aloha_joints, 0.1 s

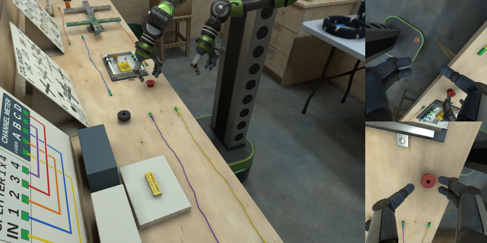R joints -49 10 71 -26 -51 -135, 423 119 50, -5 -2 -100, -97 -26 5, 48, tips 0 -33 145, 12 32 147, -12 32 146. L joints -19 -45 120 -36 -50 -117, 222 225 92, 0 0 -100, 90 43 0, 52, tips 0 35 132, 12 -34 133, -12 -34 133. Torso joints 812. Base. Camera 710 1116 657, -32 -70 -64, -92 39 4
[-0.336, -0.784, 2.090, -0.633, -0.876, -2.050, 0.41, 0.000, 0.035, 0.132, 0.012, -0.034, 0.133, -0.012, -0.034, 0.133, -0.849, 0.172, 1.234, -0.446, -0.898, -2.363, 0.38, 0.000, -0.033, 0.145, 0.012, 0.032, 0.147, -0.012, 0.032, 0.146, 0.812, 0.000, 0.000, 0.000]

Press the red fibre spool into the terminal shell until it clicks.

[-0.337, -0.784, 2.090, -0.633, -0.876, -2.050, 0.41, 0.000, 0.035, 0.132, 0.012, -0.034, 0.133, -0.012, -0.034, 0.133, -0.855, 0.180, 1.184, -0.459, -0.866, -2.335, 0.38, 0.000, -0.033, 0.145, 0.012, 0.032, 0.146, -0.012, 0.032, 0.146, 0.812, 0.000, 0.000, 0.000]
